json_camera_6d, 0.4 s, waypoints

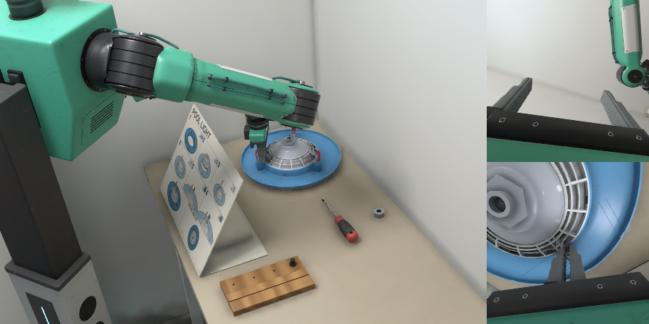R 59 -14 2011, 11 81 57, -12 58 -80, 7. L -213 -264 1788, 92 -37 -10, 36 75 55, 110. Base. Camera 1202, -10 -81 -58
{"right": {"position": [0.059, -0.014, 2.011], "rotation": [0.986, -0.021, -0.167, -0.124, 0.583, -0.803], "gripper": 0.007}, "left": {"position": [-0.213, -0.264, 1.788], "rotation": [0.132, 0.548, -0.826, 0.365, 0.748, 0.554], "gripper": 0.110}, "base": [0.000, 0.000, 0.000]}

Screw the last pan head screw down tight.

{"right": {"position": [0.058, -0.015, 2.011], "rotation": [0.990, -0.140, 0.006, 0.085, 0.565, -0.820], "gripper": 0.022}, "left": {"position": [-0.213, -0.264, 1.788], "rotation": [0.132, 0.547, -0.826, 0.364, 0.748, 0.554], "gripper": 0.110}, "base": [0.000, 0.000, 0.000]}
